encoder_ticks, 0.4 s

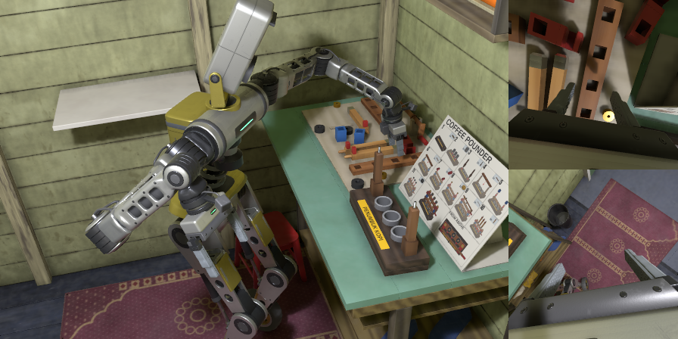R joints 146 98 -103 112 -88 108 -165, 336 -471 362, 42 0 -91, 0 -100 0, 110. L joints 81 80 -96 92 -101 69 55, 422 498 84, 13 11 -98, 65 -76 0, 66. Torso joints 404. Base. Camera 854 -1163 1162, -44 70 -57, 87 49 -7
3711,3163,872,3319,1052,3277,166,110,2970,2962,954,3094,903,2834,2674,66,404,0,0,2048

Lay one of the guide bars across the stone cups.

3710,3163,872,3319,1052,3277,166,110,2955,2955,948,3084,900,2813,2676,66,404,0,0,2048
